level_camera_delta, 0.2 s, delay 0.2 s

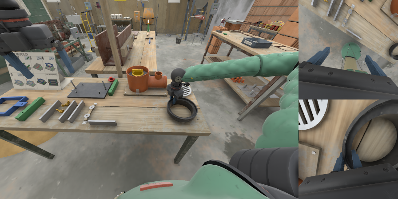R 169 511 507, 0 100 -1, 53 0 -85, 22. L -325 163 298, 0 100 0, 96 0 29, 110. Camera 551, 0 70 72, 100 0 0

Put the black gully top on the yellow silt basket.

R497465504501500500478 L500500500500500500500
